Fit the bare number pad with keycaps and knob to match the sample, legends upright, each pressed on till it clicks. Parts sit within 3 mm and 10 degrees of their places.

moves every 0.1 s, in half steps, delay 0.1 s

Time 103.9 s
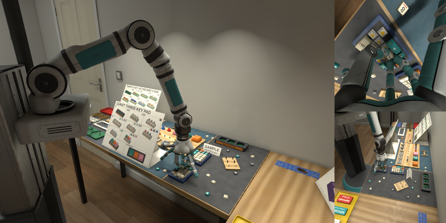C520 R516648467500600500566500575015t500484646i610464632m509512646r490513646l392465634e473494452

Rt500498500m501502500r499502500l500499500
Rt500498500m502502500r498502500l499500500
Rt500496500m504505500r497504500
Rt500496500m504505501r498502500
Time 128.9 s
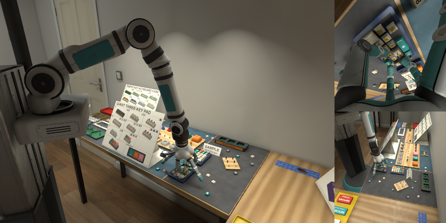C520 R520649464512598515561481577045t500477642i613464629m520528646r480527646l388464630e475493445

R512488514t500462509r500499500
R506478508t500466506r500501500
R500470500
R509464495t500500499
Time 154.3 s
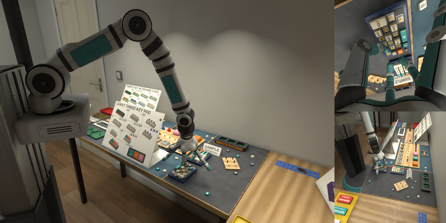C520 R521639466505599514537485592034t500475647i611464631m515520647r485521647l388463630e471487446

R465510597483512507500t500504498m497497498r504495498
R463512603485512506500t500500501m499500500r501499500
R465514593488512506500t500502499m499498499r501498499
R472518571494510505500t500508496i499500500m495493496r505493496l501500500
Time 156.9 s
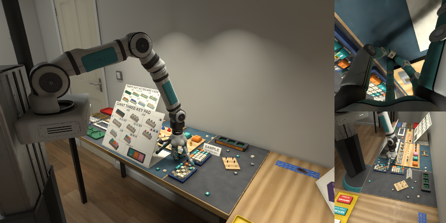C520 R511655497500600500551500586019t500483647i612463629m510514647r490514647l391465633e468503469

Rt500501499m499499499r501499499
Rt500501499i499501501m499499499r501499499l497499497
Rt500502499i498501502m499499499r501499499l497499498
Rt500502500
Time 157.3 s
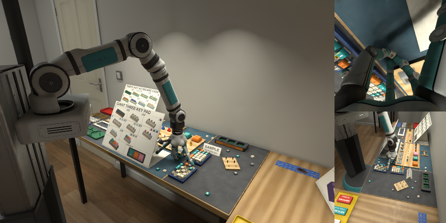C520 R511655497500600500551500586014t500485646i612464630m509512646r491512646l391465633e468504469

Ri498500502
Rl500500499
Rl501501501
Ri500500499
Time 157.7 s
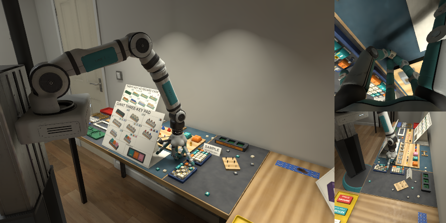C520 R511655496500600500551500586012t500487646i610464632m508513646r492511646l390464631e468503469

hold
R499498498
R499496498
R499494498m499498500
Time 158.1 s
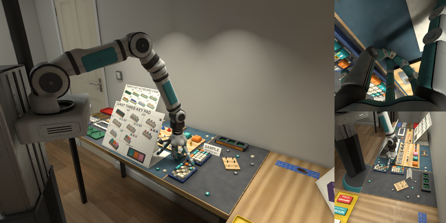C520 R511655496500600500551500586012t500486647i607465635m508513646r492511646l390465632e468503469

R499490498
R499484498
R498474496
R498462496
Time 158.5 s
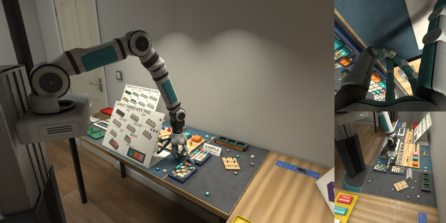C520 R511652497500600500551500586012t500486647i606465635m508512647r492511646l390465632e467501469

R499462498
R499478498
hold
hold
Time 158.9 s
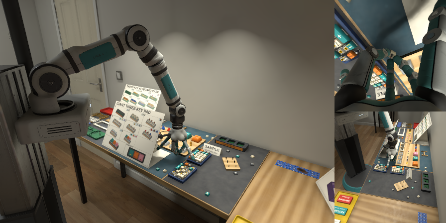C520 R511647497500600500551500586012t500486647i606465635m508512647r492511646l390465632e466497468

R500482496500504500500
R500464491500510500500
R503462485500522500500
R505474475500536500500m500498499
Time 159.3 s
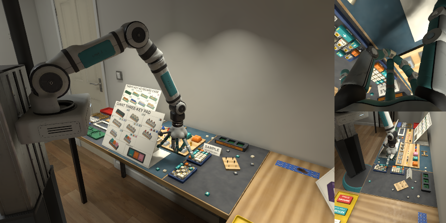C520 R511641495500600500558500581012t500486647i606465635m508512647r492511646l390465632e465492466

R510484463500556500500
R513490452500574500500
R514494445500586500500
R515496442500592500500
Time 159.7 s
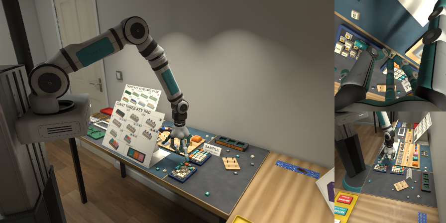C520 R514639486500600500591500541012t500486647i606465635m508512647r492511646l390465632e467490461

R517498442500594500500
R518500439500596500500
R518500439500596500500
R516498440500594500500
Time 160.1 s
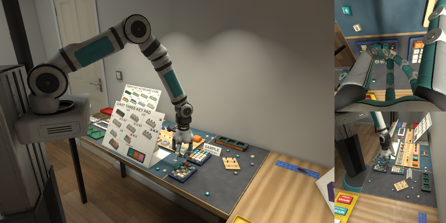C520 R518639473499600500595501470012t500486647i606465635m509512647r492511646l390465632e470489453

R516500444500588500500m499499499
R514506450500580500500
R510514459497564499500
R507520469500548500500
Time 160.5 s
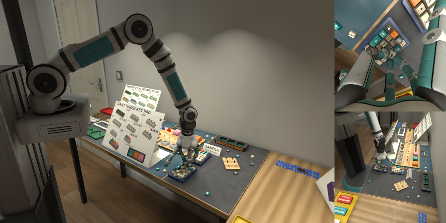C520 R522641462500600500562500422012t500486647i606465635m508512647r492511646l390465632e473490447

R504524482500528500500
R502526490500512500500
R500516496500504500500
hold
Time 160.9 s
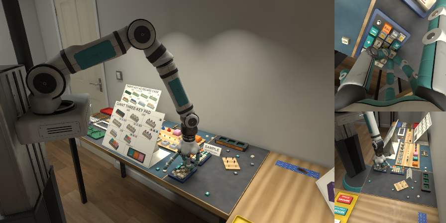C520 R522646460499600500551501414012t500486647i606465635m508512647r492511646l390465632e475494446

R497498499
hold
hold
R499502498499496498500
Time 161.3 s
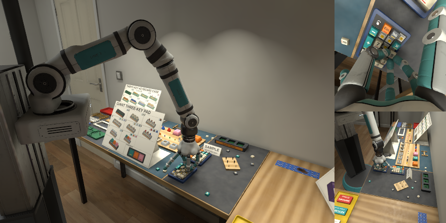C520 R522646460499600500551501414012t500486647i606465635m508512647r492511646l390465632e475494446

R499504498499492498500
R497508499
R499508498
R499508498
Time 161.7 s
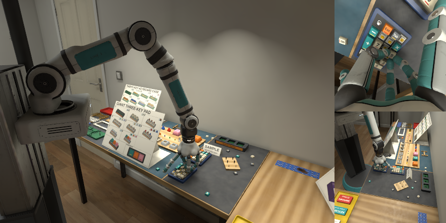C520 R522648460500600500554500416012t500486647i606465635m508512647r492511646l390465632e475496447

R499506498m500498499
hold
hold
hold
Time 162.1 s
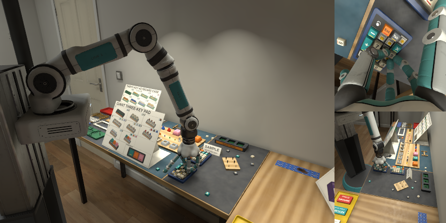C520 R522649460500600500554500416012t500486647i606465635m508512646r492511646l390465632e476497447

Ri502499498m500499500
Rt500501500i501500500m499500500
Rt500499500m500501500r500501500
Ri501500499m500501500r499501500
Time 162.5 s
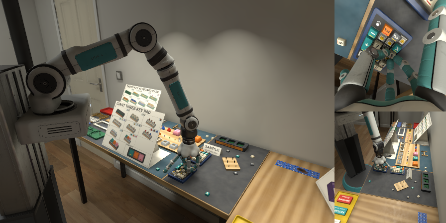C520 R522649460500600500554500416012t500486647i606465635m508513647r492511646l390465632e476497447

Rt500498500m501501500r499502500
Rt500498500i498500502m501501500r498502500
Rt500493500i498500502m503504500r497504500
Rt500490500i503499497m504504500r496505501l498499499
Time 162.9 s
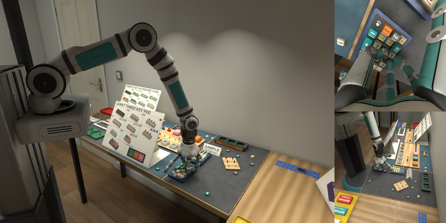C520 R522649460500600500554500416017t500484646i606465636m509514647r491513645l390465632e476497447

Rt500490500i506499495l498499498
Rt500493500i504499496l498499498
R498492496t500500501
R496480497t500501501i504499496l496499496
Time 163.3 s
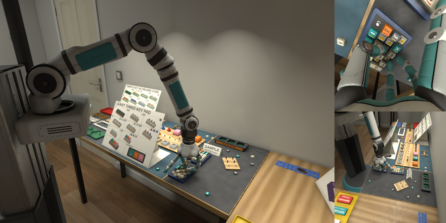C520 R522649460500600500554500416029t500475646i607465634m513517647r488517646l390465632e475496447

R497478499t500503500i505498495l496499496
hold
Rt500501500
hold
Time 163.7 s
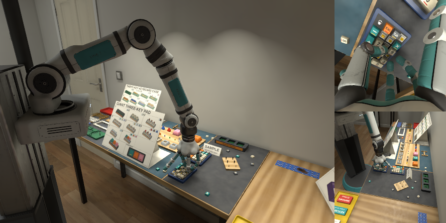C520 R522646460500600500554500416027t500478647i608465633m513517647r488517646l389465631e475494447

hold
R500490496t500497500i505499496m502503500r497503500
R503484492500504500500t500493500m504506500r495506500
R508486485495510496500t500490500i503499498m506508500r494509500
R513490477489516492500t500491500i503499497m506508500r494508500
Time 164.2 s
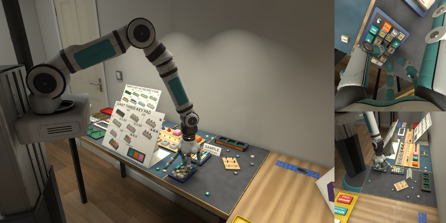C520 R523644459501600498551498414039t500472647i611464631m516522647r484522646l389465631e474493446

R516494474485520492500t500494500
R514496475483518493500
R507498483483512493500
R503500492485506492500
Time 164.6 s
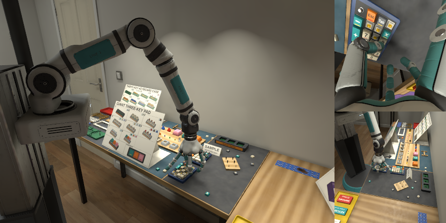C520 R526643454505599486539485409052t500466647i613463629m520527647r480527646l389465631e474493448

R500506496
R498512496
R498514496
R497514499
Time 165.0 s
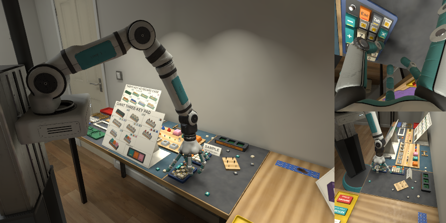C520 R527646453507598482538481410052t500466647i613463629m520527647r480527646l389465631e474495449

R495514503
R493516504
R491520505t500497501
R490524503t500494503
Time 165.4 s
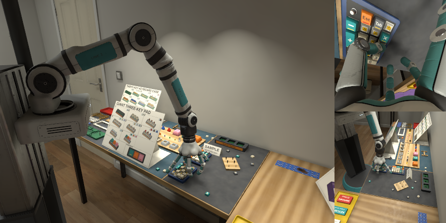C520 R526648455508598483538482409047t500473643i613463629m520527647r480527646l389465631e475497450

R491526500497500499500t500490504
R490528498t500487506
R489534497t500483508
R490536494t500479510
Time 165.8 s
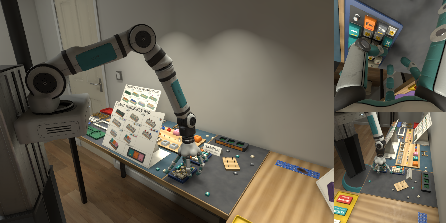C520 R525650456509598484538482409043t500480639i613463629m520527647r480527646l389465631e475498451

R491534491t500474512
Rt500470513
R495518487t500466514
R499504485t500463514
R504496482t500462512
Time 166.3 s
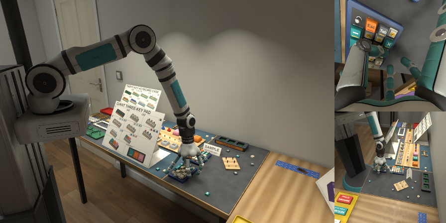C520 R525649456508598484538482409045t500477642i613463629m520527647r480527646l389464631e475497450

R504490482t500464508
R502480490
R498470496
R490466494t500501500
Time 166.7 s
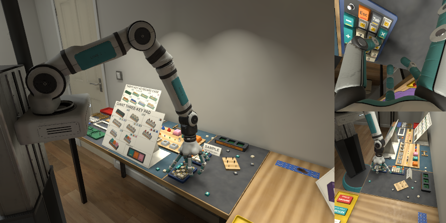C520 R527644453508598483538481409067t500443651i613463629m520527647r480527646l389464631e474493449

R485466488t500520497
R488478490t500524496
Rt500517496
hold
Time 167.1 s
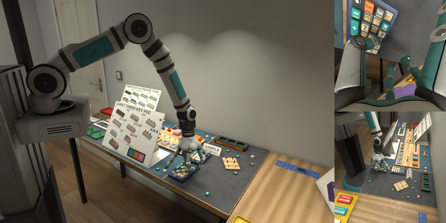C520 R525639452508598482538480410055t500461648i613463629m520527647r480527646l389464631e472489448

Rt500503499
Rt500503499m499498500r501499500l498499498
R495498498t500506500m497495500r503496500
R489500501t500509500m495493500r505494500
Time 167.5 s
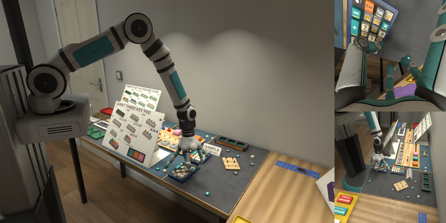C520 R525639452508598482538480410051t500466647i613463629m520527647r480527646l389464631e472489448

R477502508506496503500t500511500m493491500r506492500
R463502515512494505500t500511500m493491500r507491500
R441504524511490503500t500511500m492490500r507490500
R420506533504488500500t500508500m496495500r507491500
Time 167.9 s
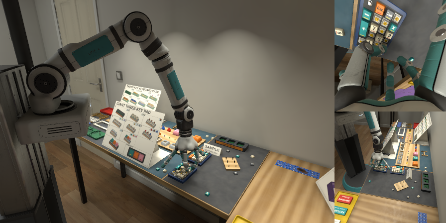C520 R518640455506599487541486410028t500479647i613463629m513518647r486519647l388464630e470486449

R411510537500486500500t500506500m496495500r503496500
R416512537498488501500t500502499m499498499r502498499
R432516529492490497500t500507496i498501502m495493496r503495496l500500499
R449518520488492495500t500502500i499500500m499498499r501498500l499499499
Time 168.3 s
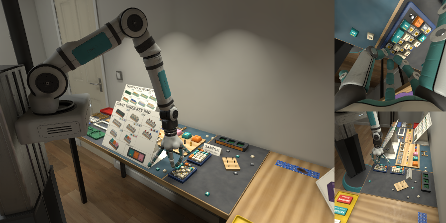C520 R500642463507599487550485414014t500486646i613463629m509512647r491512646l388464630e465484458

R468522512493496495500t500504498i499500501m497496498r502497498
R485520506t500509495i496501504m495493495r505493496l501500500
R495512498500500500500t500517488i494502505m490487490r510487490l504502504
Rt500512492i494502505m492490492r508490493l506502505
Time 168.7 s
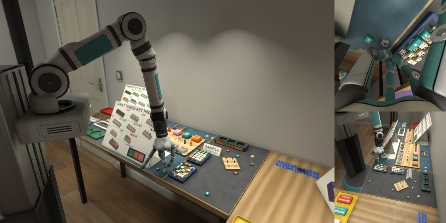C520 R495647466511598482551479417001t500494642i611464631m506506644r493507644l390464632e464487463

R499498498t500505497i494502505m494494496r506495496l506502505
Rt500499501i494502505m498499500r502500500l507502506
R499500498t500494504i494502504m501504502r499504502l507502505
R497514499i495502504l501500500
